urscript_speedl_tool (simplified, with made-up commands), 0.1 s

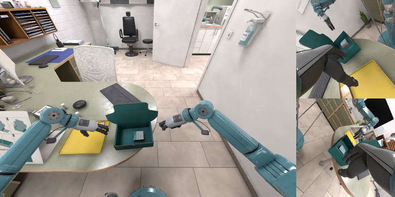R 113 503 283, -10 97 24, -99 -7 -12, 30, tips 15 24 124, 21 69 126, 4 69 125. L -287 525 258, -1 100 9, -99 1 -15, 87, tips 15 4 124, 21 -97 125, 4 -98 126. Base. Camera 1376, 0 70 72, 100 0 0

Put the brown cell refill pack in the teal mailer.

right: speedl(in_tool([0.000, 0.000, 0.000, 0.00, 0.00, 0.00]), a=5)
right: rq_move(174)
right: set_thumb([0.000, 0.000, 0.000])
right: set_index([0.000, 0.000, 0.000])
right: set_middle([0.000, 0.000, 0.000])
left: speedl(in_tool([-0.236, 0.085, 0.081, -0.01, 0.00, -0.09]), a=5)
left: rq_move(25)
left: set_thumb([0.000, 0.000, 0.000])
left: set_index([0.000, 0.000, 0.000])
left: set_middle([0.000, 0.000, 0.000])
set_base([0.000, 0.000, 0.00])
